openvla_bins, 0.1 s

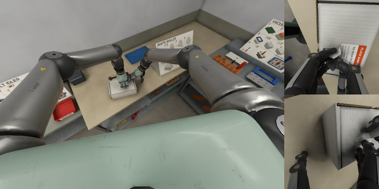R -66 -126 868, -44 52 73, -86 -1 -51, 126, tips 0 -76 145, 23 82 143, 0 75 146, -23 76 146. L -147 -75 794, 4 56 83, -26 -79 55, 0, tips 0 4 142, 23 4 144, 0 -9 149, -23 1 144. Base. Head -11 62. Camera 769, 0 -47 -88

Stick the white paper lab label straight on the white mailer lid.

128 128 128 128 128 128 255 128 128 128 128 127 129 128 128 128 128 127 128 128 129 128 128 128 128 0 128 131 129 128 128 128 128 124 129 128 128 128 128 128 128 128 128
